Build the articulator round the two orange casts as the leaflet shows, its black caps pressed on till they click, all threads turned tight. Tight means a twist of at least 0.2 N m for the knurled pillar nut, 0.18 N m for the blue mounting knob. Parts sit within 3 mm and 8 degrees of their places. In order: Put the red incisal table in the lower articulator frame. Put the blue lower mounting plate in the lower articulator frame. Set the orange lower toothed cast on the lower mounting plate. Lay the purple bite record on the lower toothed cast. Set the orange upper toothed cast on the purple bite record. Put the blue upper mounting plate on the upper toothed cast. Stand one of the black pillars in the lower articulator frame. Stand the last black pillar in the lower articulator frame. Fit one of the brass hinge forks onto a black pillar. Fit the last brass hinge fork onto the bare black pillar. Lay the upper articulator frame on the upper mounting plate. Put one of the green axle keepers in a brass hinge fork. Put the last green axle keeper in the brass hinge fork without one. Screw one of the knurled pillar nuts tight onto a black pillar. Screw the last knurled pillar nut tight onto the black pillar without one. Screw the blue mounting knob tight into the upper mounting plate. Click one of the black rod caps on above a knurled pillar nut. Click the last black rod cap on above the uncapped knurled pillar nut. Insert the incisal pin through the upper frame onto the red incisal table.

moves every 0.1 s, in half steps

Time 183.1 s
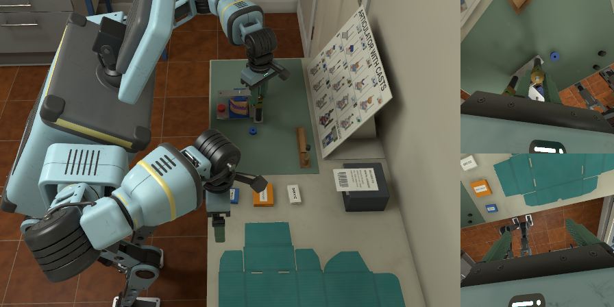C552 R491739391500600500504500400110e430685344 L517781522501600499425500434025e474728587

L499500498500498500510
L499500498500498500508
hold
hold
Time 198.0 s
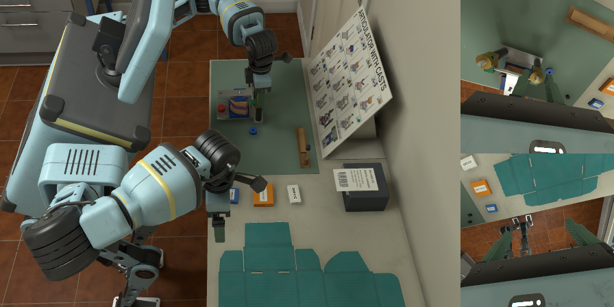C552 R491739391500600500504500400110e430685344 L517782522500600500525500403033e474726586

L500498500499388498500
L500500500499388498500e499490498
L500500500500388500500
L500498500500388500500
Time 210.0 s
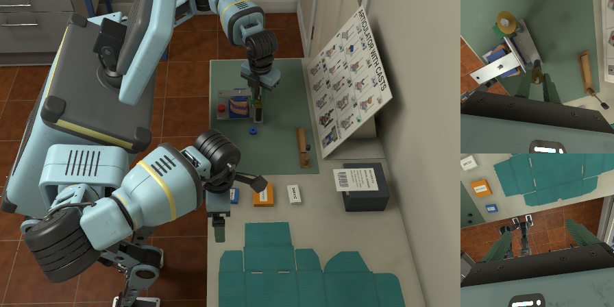C552 R491739391500600500504500400110e430686344 L518782522501600501579500439023e474725586

L499500498498542501500
L499500498498542501500
L499500498501542502500
L499500498501542502500
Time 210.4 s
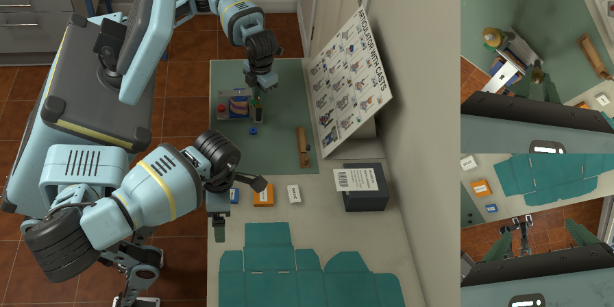C552 R491739391500600500504500400110e430686344 L518782522501600501559500419023e474727586

L499500498500542500500e498496501
L499500498500540500500
L499500498501530502500
L499500498501520502500
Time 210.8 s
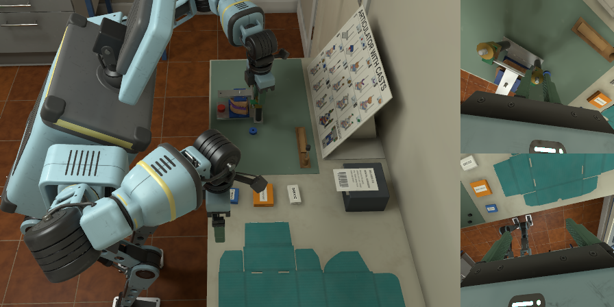C552 R491739391500600500504500400110e430686344 L518782522501600501534500406023e474726586

L500500500500494500500
hold
hold
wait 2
L500500500500504500500
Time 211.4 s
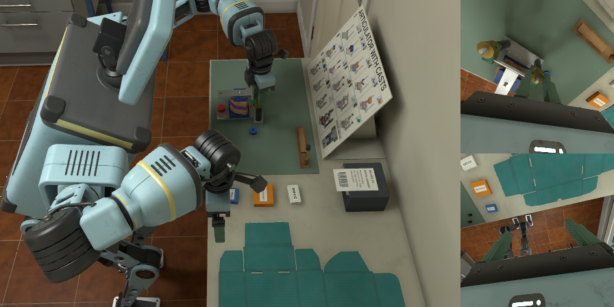C552 R491739391500600500504500400110e430686344 L518782522501600501537500407023e474727586

L500500500500510500500
hold
hold
L500500500500504500500
hold
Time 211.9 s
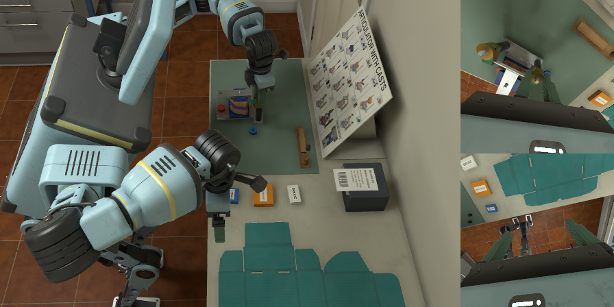C552 R491739391500600500504500400110e430686344 L518782522501600501534500406023e474727586

hold
L500500500500502500511
hold
hold
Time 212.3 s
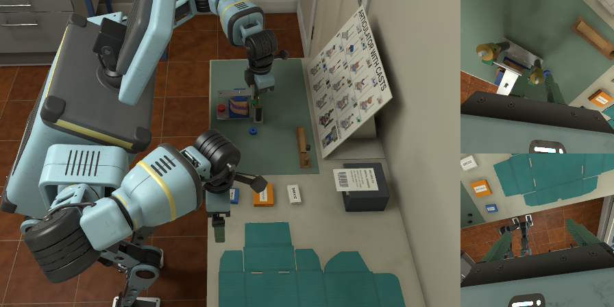C552 R491739391500600500504500400110e430686344 L518782522501600500533500406034e474727586

hold
L500490500500496500500
L500472500500488500500
L498462497500472500500
L498466494499450498500
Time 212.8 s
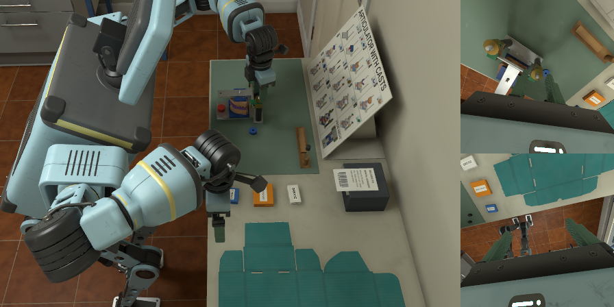C552 R491739391500600500504500400110e430686344 L518778522501600501540500408034e474725586

L497474492499434498503e498478497
L497482492500426500500e498478497
L497488492500424500500e501486494
L496492490497422499500e501490494
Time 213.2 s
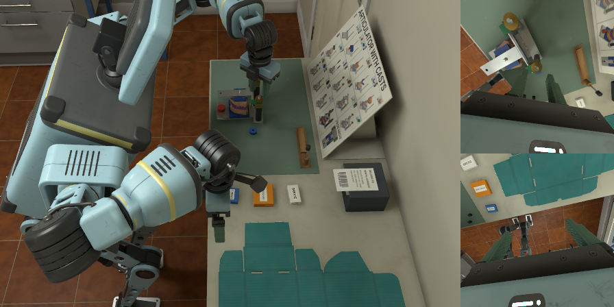C552 R491739391500600500504500400110e430686344 L517773520501600501583500445037e474721585

L496494490497422499500e501490494
L496496493500422500500e500486496
L497496492499422498500
L496498490499422498500
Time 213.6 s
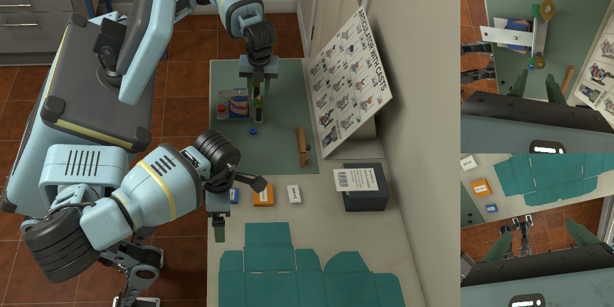C552 R491739391500600500504500400110e430686344 L516771519501600500600499501037e474718584

L497498492500422500500
L497498492498422501500
L496500490497422499500e500488496
L495500492499422498500e498482494
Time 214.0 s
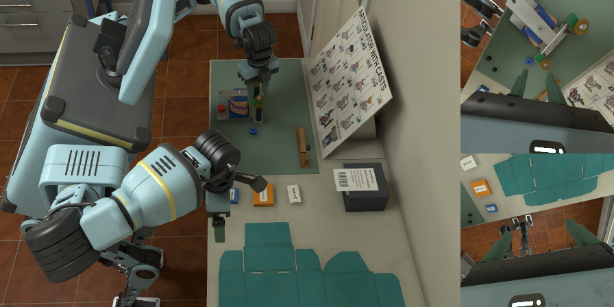C552 R491739391500600500504500400110e430686344 L516771517501600500582500557037e475716582

L495500492500422500500
L497502492500422500500
L498504494500422500500
L497504492499422498500
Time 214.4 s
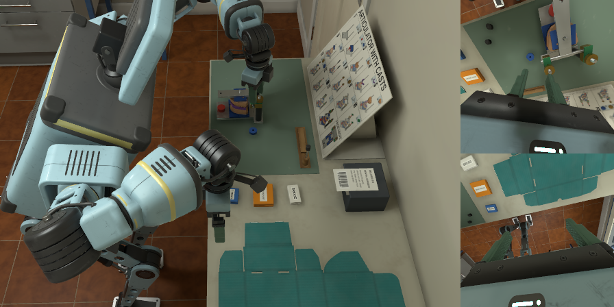C552 R491739391500600500504500400110e430686344 L515772515500600500537500593037e475714581

L496506490499420498500e500488493
L496508490500422500500e500486493
L497510492500422500500e502490492
L497512492500422500500e501492494
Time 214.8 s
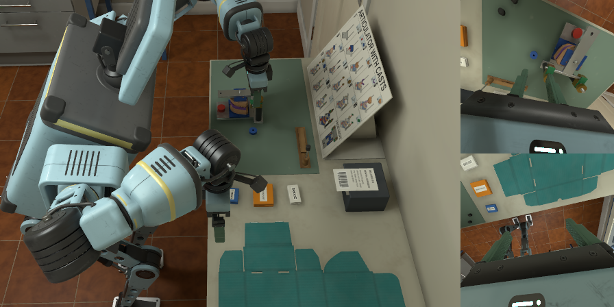C552 R491739391500600500504500400110e430686344 L514773513500600500485500599037e475712579

L497516492499422498500e503496493
L497520492499422498500e503496493
L496528490498422501500e505498492
L496536490498422501500
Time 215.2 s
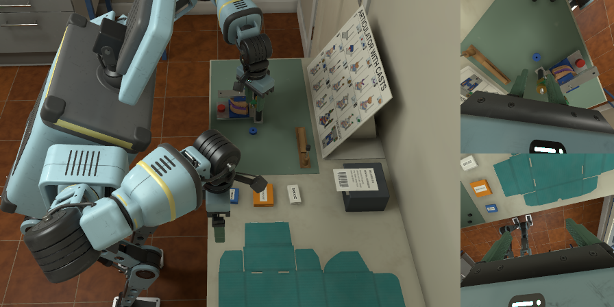C552 R491739391500600500504500400110e430686344 L513777512501600500432500574037e476711578

L497554492500430500500
L497574495500444500500
L498576497500464500500
L500562500500484500500
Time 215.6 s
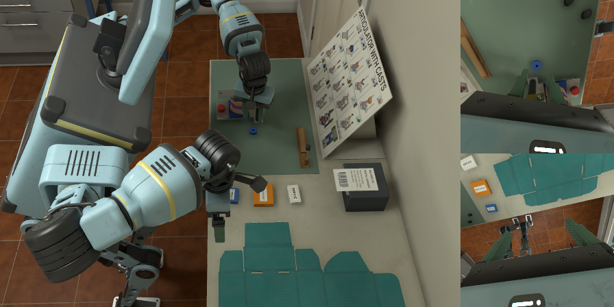C552 R491739391500600500504500400110e430686344 L513792510500600500405500533037e479716576

L500540500
L500518500
L500504500
hold
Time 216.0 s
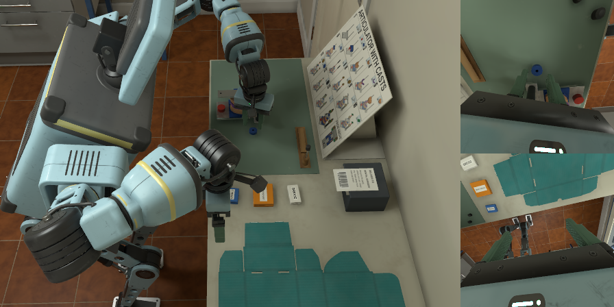C552 R491739391500600500504500400110e430686344 L513798510500600500405500531037e480719576

hold
L500508500
L502516499
L503526501
L501530502e506508494
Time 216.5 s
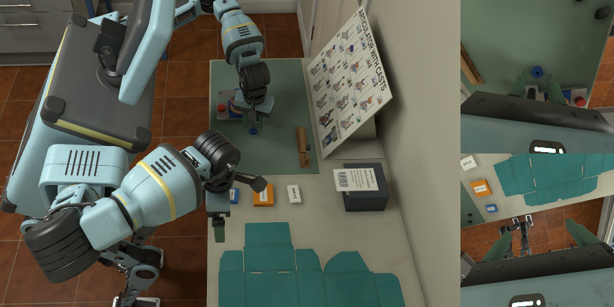C552 R491739391500600500504500400110e430686344 L513801510500600500405500531037e481720575

L500526500
L502518499499500498482
L500512500
hold
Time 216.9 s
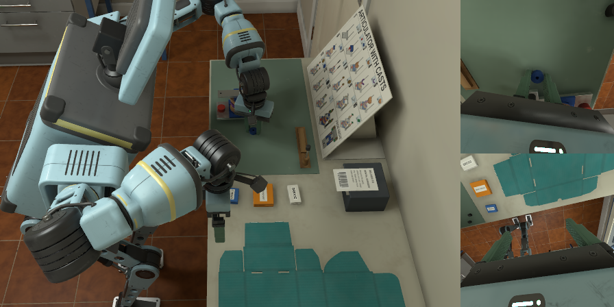C552 R491739391500600500504500400110e430686344 L513805510500600500405500531024e481722575

hold
hold
L500500500500500500492
hold
